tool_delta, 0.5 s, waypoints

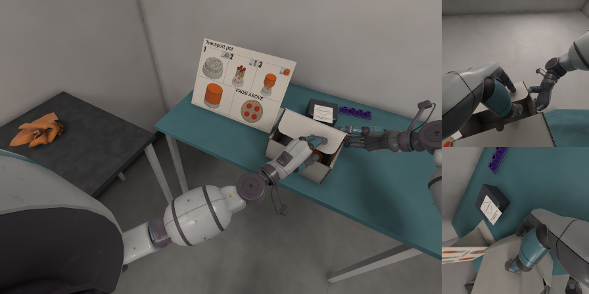R 424 546 508, -92 18 35, 31 88 36, 49, tips 21 10 153, 22 104 155, 9 54 93. L 306 516 410, 82 36 45, -22 91 -34, 19, tips 21 -33 153, 22 -91 155, 8 -54 92. Base. Head 29 50. Camera 674, 0 77 64, 100 0 0

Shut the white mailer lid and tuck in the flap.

R499500501499498497499t500500500i499500500m500500499 L492511515490500495494t500500500i501511499m500500500 B500500500
